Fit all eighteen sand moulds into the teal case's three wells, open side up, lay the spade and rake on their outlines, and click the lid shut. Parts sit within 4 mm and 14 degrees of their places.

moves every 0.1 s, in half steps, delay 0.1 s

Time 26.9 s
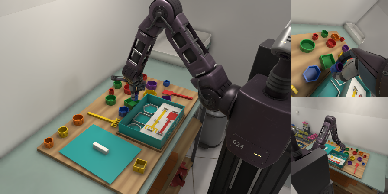C534 R490657485500600500520500598025t512520605i520558605m505559605r492535548l482534543e516553453

R403506442500460502500e477530515
R403508442500460502500e470530503
R403510442500460502500e464532494
R403510442498462502500e464534492
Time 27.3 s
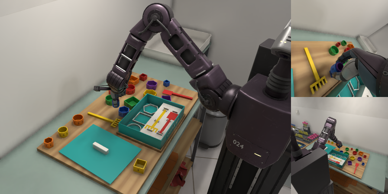C534 R470659473501600500491500600025t512520605i520558605m505559605r492535548l482534543e511559454

R403510442498460502500
R403510444500460502500
R403510444500460502500
R403510444500460500500
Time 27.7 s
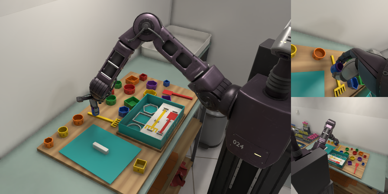C534 R449662461500600500463500593025t512520605i520558605m505559605r492535548l482534543e503566452

R403510444498460500500
R403510444498460502500
R414508452500464502500
R428508459500468502500
